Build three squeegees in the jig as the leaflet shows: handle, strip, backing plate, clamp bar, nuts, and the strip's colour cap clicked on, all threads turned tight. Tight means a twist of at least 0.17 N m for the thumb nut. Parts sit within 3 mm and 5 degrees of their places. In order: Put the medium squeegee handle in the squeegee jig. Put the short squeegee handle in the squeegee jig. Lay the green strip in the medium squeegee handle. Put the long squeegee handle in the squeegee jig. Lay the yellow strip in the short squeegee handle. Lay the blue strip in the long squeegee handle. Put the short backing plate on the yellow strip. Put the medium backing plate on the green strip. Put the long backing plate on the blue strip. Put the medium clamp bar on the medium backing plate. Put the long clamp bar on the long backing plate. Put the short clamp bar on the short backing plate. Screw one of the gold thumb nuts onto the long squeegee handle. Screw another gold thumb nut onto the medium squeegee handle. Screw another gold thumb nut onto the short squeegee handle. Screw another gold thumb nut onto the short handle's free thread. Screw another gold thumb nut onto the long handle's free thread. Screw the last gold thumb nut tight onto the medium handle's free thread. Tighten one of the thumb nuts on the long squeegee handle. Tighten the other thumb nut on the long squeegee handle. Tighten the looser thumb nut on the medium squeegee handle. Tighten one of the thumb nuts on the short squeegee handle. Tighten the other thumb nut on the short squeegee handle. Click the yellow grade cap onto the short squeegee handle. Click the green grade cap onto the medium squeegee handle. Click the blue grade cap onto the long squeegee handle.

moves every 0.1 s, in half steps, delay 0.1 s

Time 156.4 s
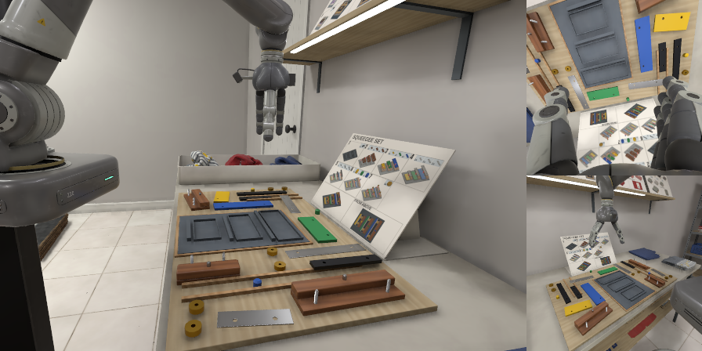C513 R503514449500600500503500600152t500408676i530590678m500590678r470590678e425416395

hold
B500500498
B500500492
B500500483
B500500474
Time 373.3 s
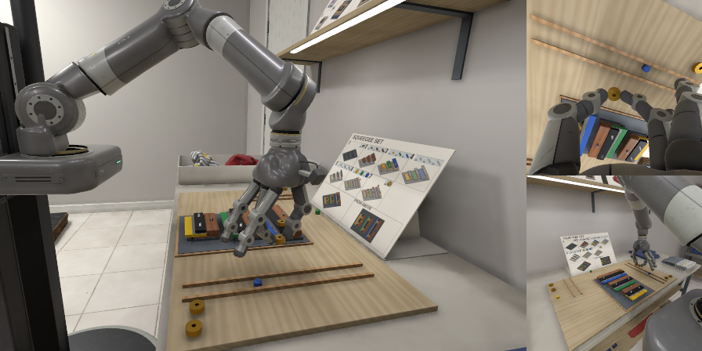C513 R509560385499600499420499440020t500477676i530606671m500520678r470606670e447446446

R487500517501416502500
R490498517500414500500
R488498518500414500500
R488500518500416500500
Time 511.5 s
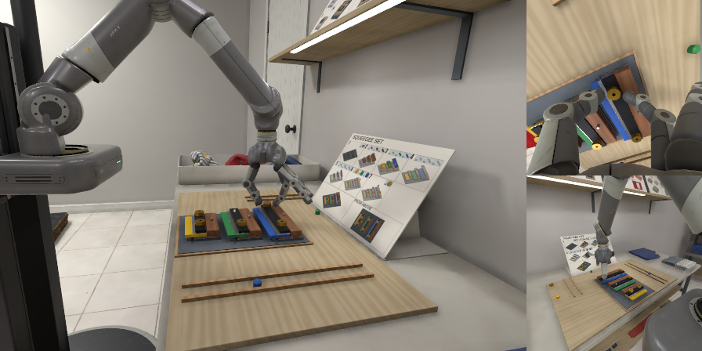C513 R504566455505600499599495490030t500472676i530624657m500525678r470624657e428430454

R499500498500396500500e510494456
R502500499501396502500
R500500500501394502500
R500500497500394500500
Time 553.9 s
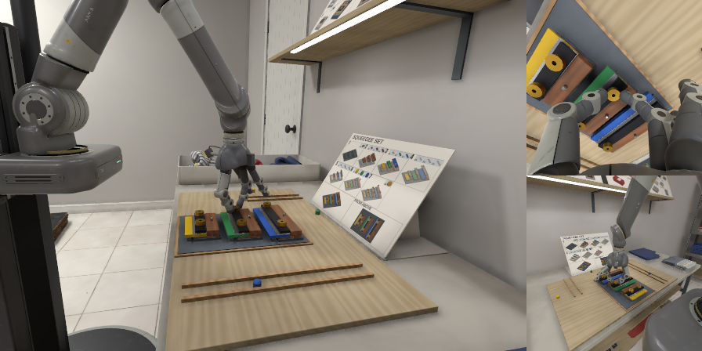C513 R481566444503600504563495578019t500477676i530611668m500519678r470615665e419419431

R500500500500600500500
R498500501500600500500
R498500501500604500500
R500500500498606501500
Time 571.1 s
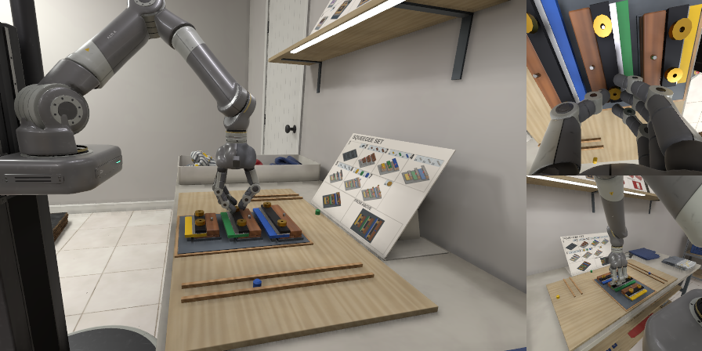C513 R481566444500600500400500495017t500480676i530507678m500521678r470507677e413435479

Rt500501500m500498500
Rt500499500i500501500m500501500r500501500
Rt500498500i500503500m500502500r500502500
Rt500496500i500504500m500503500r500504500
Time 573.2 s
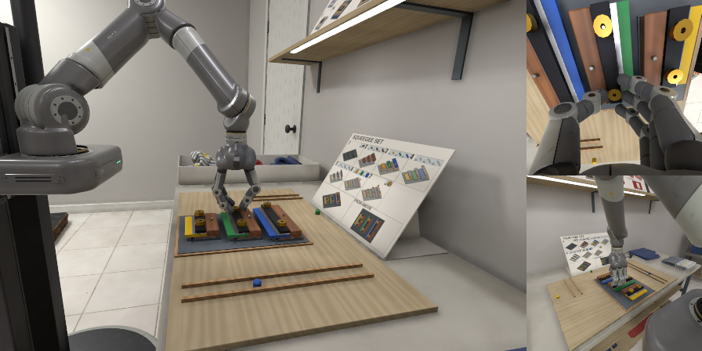C513 R481566444500600500400500494022t500477676i530513678m500523678r470512678e413435479

Rt500501500i500499500r500499500
Rt500513495i500495497m500493498r500495497
Rt500524489i500490494m500487495r500490494
Rt500532484i500485493m500482494r500485493
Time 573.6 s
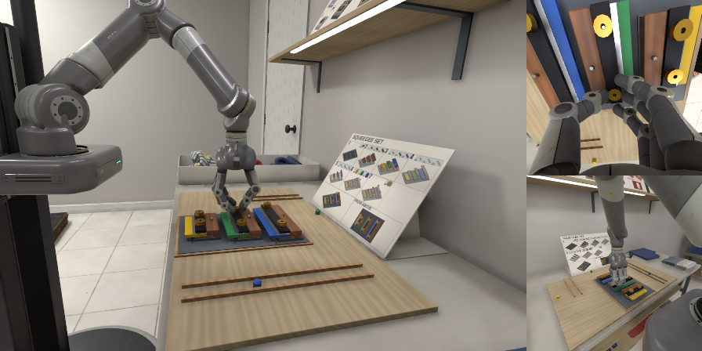C513 R481566444500600500400500494019t500480675i530508677m500522678r470507677e413435479

R498502501t500527486i500489495m500481493r500489495
Rt500517492i500495498m500483494r500495498
R498506501500512500500t500517492i500498500m500481494r500497500
R498506501500534500500t500517491i500498500r500498500
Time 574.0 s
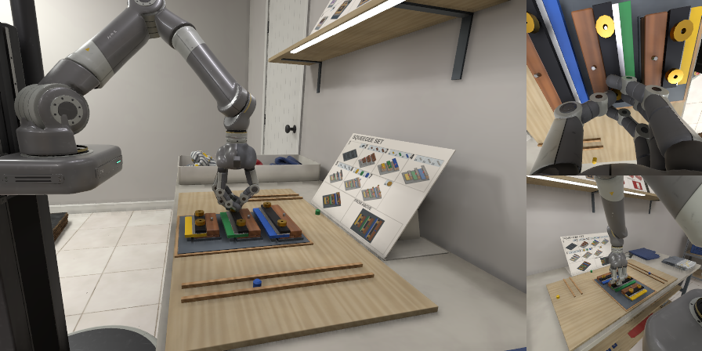C513 R482566444501600500400501495008t500492671i530496671m500523678r470495671e413435479

R496508501501548502500t500518491m500479494
R496508501500552503500t500519490i500497499m500478493r500497499
R496508501500552503500t500520489
R496508498498552501500
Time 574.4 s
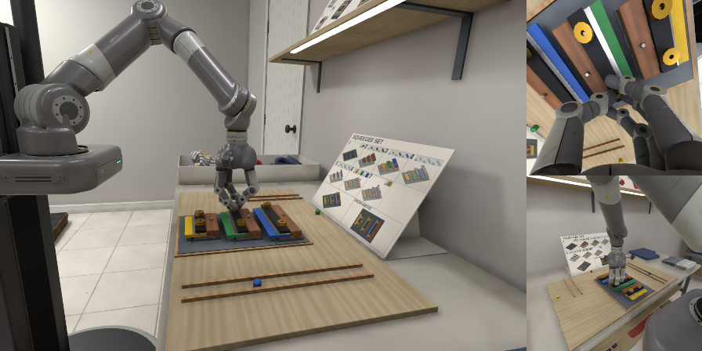C513 R482566444500600500404500529005t500492671i530493671m500521678r470493671e412439484

R495508496500552500500
R493510497501554502500
R493510497500554503500t500516491i500501501m500484495r500502501e500558552
R494510499498554501500t500513493i500503502m500486496r500504502e497582567
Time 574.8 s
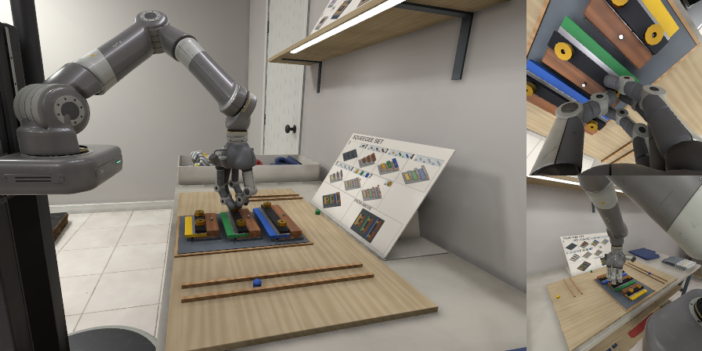C513 R482565444500600501423500564003t500492672i530492671m500519677r470492671e412444490

R494510502498540501500t500510495i500505503m500488497r500505503e497570554
R494510502500520503500t500507497i500506503m500490498r500506503e498538528
hold
hold
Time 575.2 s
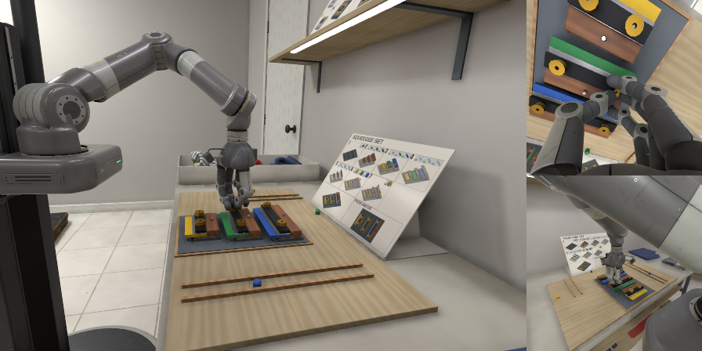C513 R482565444500600500440500580003t500491672i530497674m500518677r470497674e411456500

R494512499500502500500t500509496i500501500r500501500
Rt500510495i500499499r500499499
Rt500508496r500499500
R496510501t500506497i500502501m500493498r500502501
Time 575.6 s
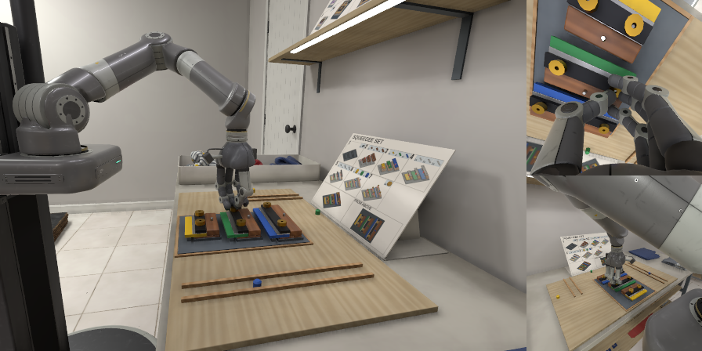C513 R482565444501600500440501580003t500491672i530498674m500518677r470498674e411456500

R496508501t500496500i500513503m500499499r500513503e501516509
R496506501t500485503i500522504m500506501r500521504e503518508
Rt500482503i500522503m500508501r500525503e502512506
Rt500480504i500517502m500510502
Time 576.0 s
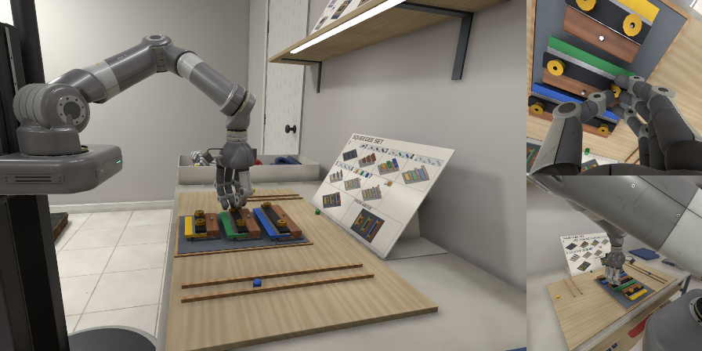C513 R481565444500600500440500580009t500487672i530513677m500520677r470512677e410458501

Rt500480505m500505501
R500502497t500490502
Rt500499500
hold
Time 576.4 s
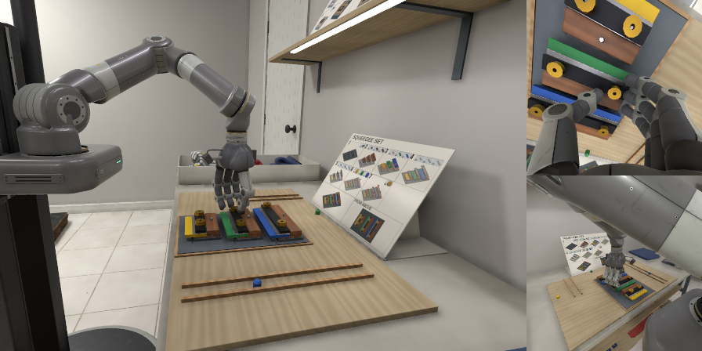C513 R481566444500600500441500580034t500468676i530525678m500526678r470526678e411458501

Rt500503500
Rt500502500
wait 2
R500484500500496500500e495506506
R501470502500488500500e491508509
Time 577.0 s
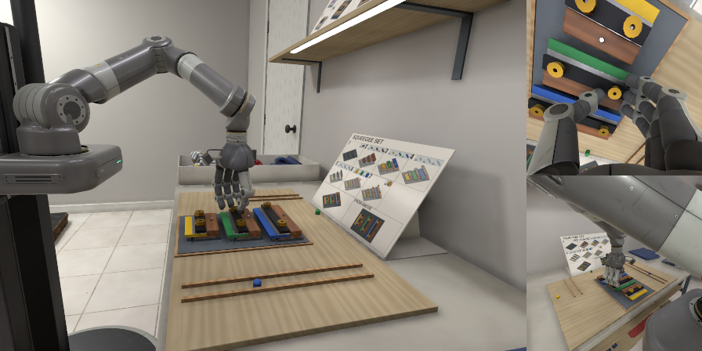C513 R481566444500600500440500580032t500471676i530526678m500526678r470526678e411458501

R504474502500462500500e494486495
R508486504500432500500e498460474
R511496505500410500500e503444460
R511498505500398500500
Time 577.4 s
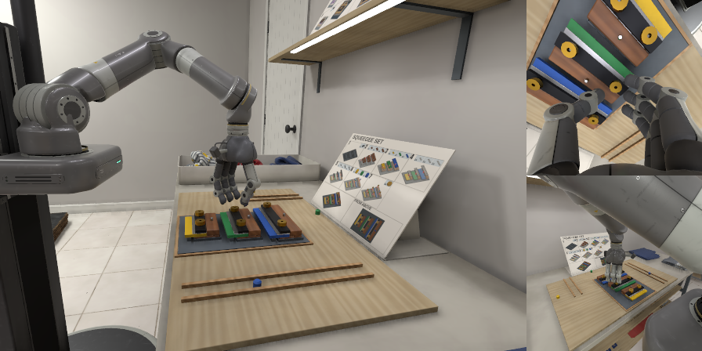C513 R482561444500600500415500552032t500471676i530526678m500526678r470526678e409455500

R511498505500394500500
R514500505500394500500
R512500506499396498500
R512500506499396498500
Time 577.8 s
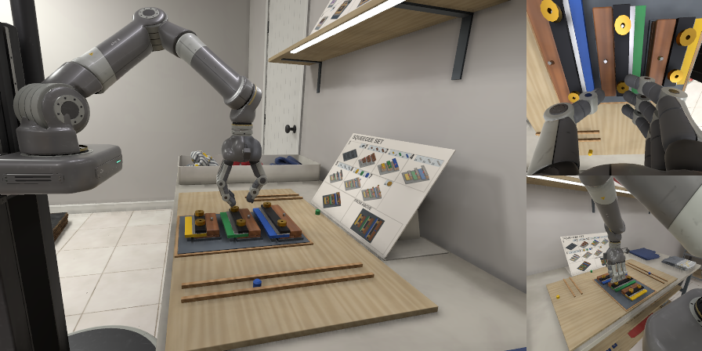C513 R485561446500600500404500473032t500471676i530526678m500526678r470526678e411442489

R511498505500394500500
R511500505502394499500e512456432
R511500505502396499500e513462433
R511498505500394500500
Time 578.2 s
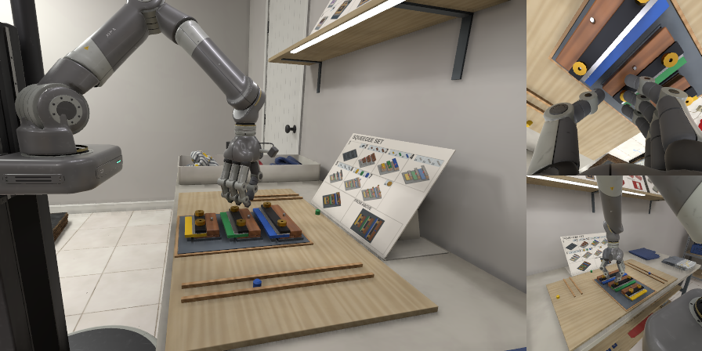C513 R488561447501600501454501411032t500471676i530526678m500526678r470526678e413433476

R512498506500394500500
R512500506500394500500
R511500505502396499500
R511500505502396499500
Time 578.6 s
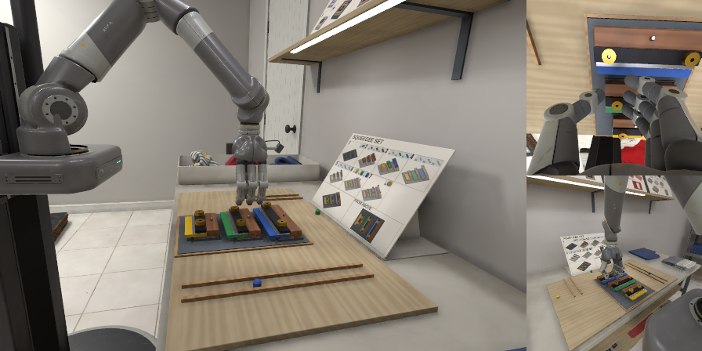C513 R490561448500600501534500406032t500471676i530526678m500526678r470526678e417427464

R511498505500394500500
R512498506500394500500
R512500506500394500500
R512500503500396500500
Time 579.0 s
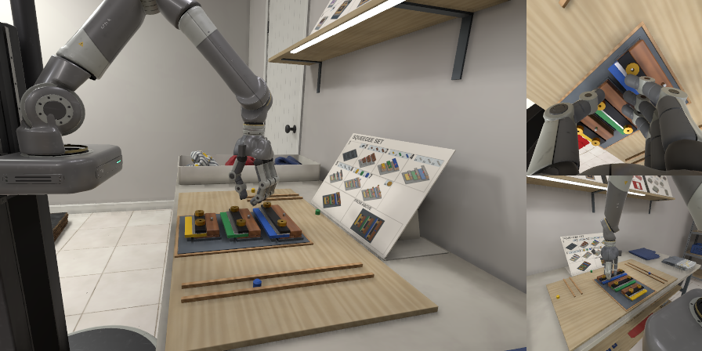C513 R493561449500600501592501461032t500471676i530526678m500526678r470526678e420425455

R512500503502396499500
R511500505502394499500e513500473
R511500505500394500500
R510500507500394500500
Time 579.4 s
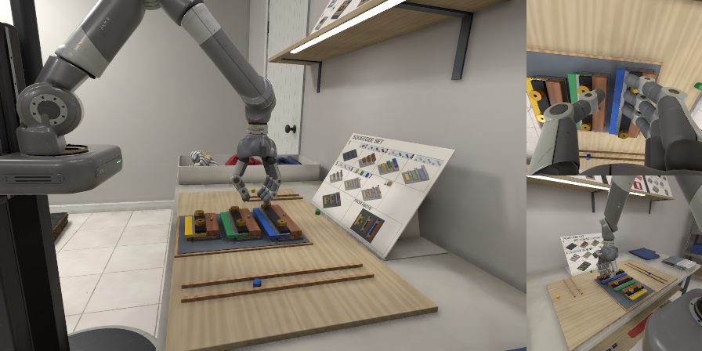C513 R495561450499600501591500540032t500471676i530526678m500526678r470526678e423425448

R512500506500394500500
R511500505500394500500
R512500506502394499500
R512500506502396499500
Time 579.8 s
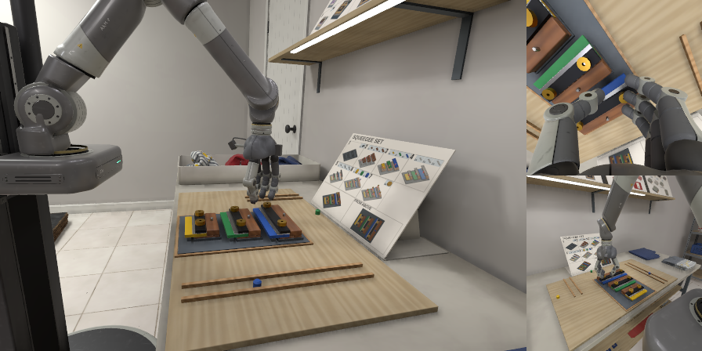C513 R498561452499600500532500595032t500471676i530526678m500526678r470526678e426425442

R511500505500396500500
R511500505500394500500
R512500506500394500500e512506479
R511500505500394497500e510506480
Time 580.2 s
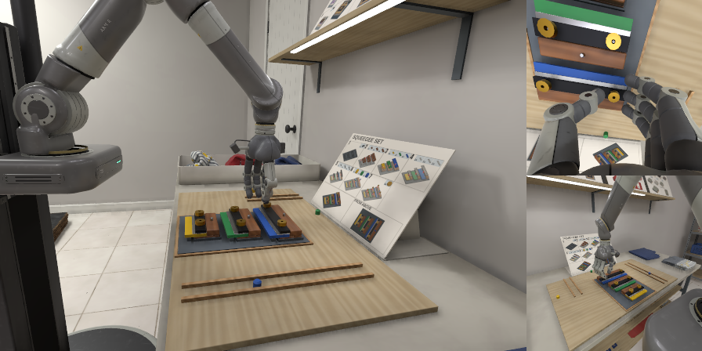C513 R501561453499600500453500588032t500471676i530526678m500526678r470526678e429426435

R512500506502394499500
R511500505500396500500
R511500505500404500500
R508500504500416500500e513510463
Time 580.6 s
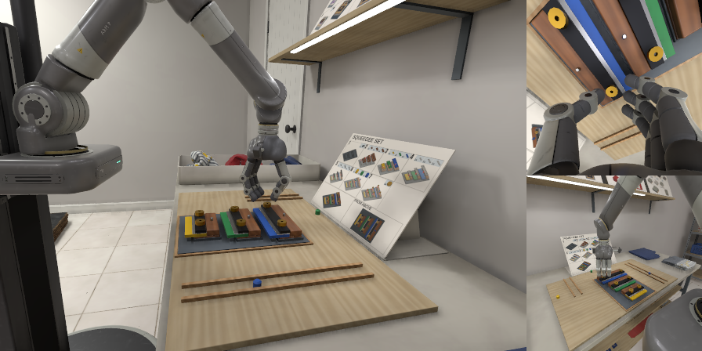C513 R503561454500600500404500527032t500471676i530526678m500526678r470526678e432428430

R507500503502442499500e514510458
R506500501502466499500e512510459
R501500502500484500500
R500500500500496500500
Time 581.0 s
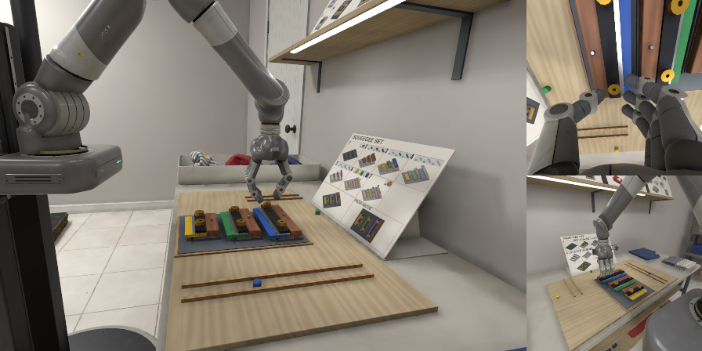C513 R505561455500600500401500488032t500471676i530526678m500526678r470526678e435430421

hold
hold
hold
hold
hold
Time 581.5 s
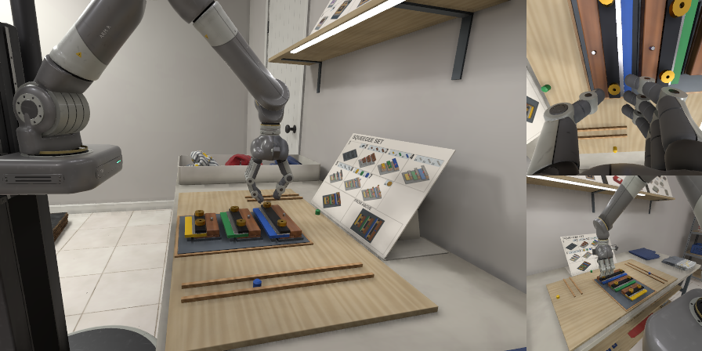C513 R504561455500600500401500487032t500471676i530526678m500526678r470526678e435430421

R500512500e507506493
R497524500e513514488
R499526498e515514489
R500520500e513512491
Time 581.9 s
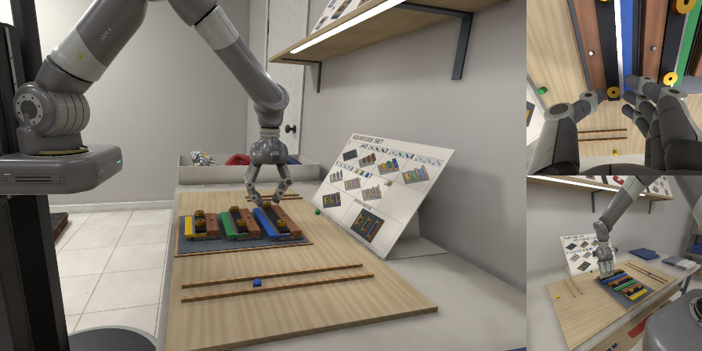C513 R504564455500600500401500487032t500471676i530526678m500526678r470526678e436432419

R500512500e508508494
Re503502498
hold
hold
